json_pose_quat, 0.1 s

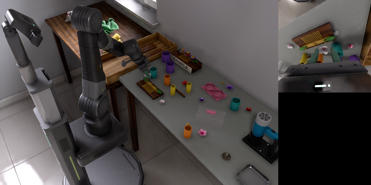R 445 71 84, 35 -12 -93, 32 95 0, 40. Base. Camera -240 -916 1068, 39 62 -69, 82 -57 -5
{"arm": {"position": [0.445, 0.071, 0.084], "rotation": [0.186, 0.160, 0.969, -0.033], "gripper": 0.040}, "base": [0.000, 0.000, 0.000]}

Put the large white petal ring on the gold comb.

{"arm": {"position": [0.443, 0.078, 0.068], "rotation": [0.185, 0.159, 0.969, -0.030], "gripper": 0.036}}
